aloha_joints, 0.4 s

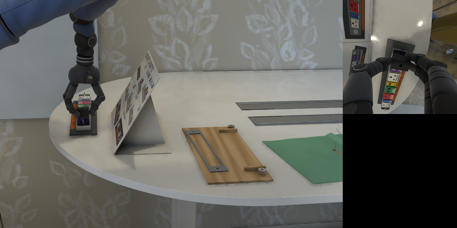R joints 117 16 -115 131 -56 10 29, 498 44 1137, -5 7 -100, -99 11 5, 37, tips 0 -31 176, 15 26 177, -15 31 179. Torso joints 854. Base. Camera 26 -1664 1728, 41 85 -32, 90 -43 2
[2.047, 0.274, -2.010, 2.290, -0.969, 0.170, 0.510, 0.24, 0.000, -0.031, 0.176, 0.015, 0.026, 0.177, -0.015, 0.031, 0.179, 0.854, 0.000, 0.000, 0.000]

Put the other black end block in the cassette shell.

[2.040, 0.273, -2.014, 2.288, -0.968, 0.162, 0.504, 0.14, 0.000, -0.026, 0.175, 0.015, 0.025, 0.177, -0.015, 0.024, 0.177, 0.854, 0.000, 0.000, 0.000]
